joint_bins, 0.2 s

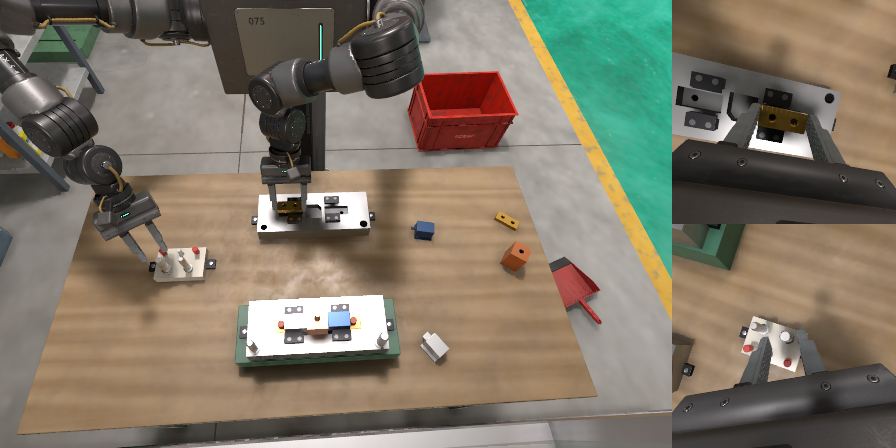R joints -51 135 32 117 -29 -5 -56, 562 -307 110, 44 24 -87, 49 -87 0, 34. L joints 112 -9 -111 117 -71 -9 34, 436 -16 78, 36 -1 -93, -1 -100 0, 60. Torso joints 698. Camera 926 38 836, -49 7 -87, 7 100 3

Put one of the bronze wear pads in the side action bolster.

128 128 128 128 128 128 128 79 126 128 127 127 128 126 127 115 128
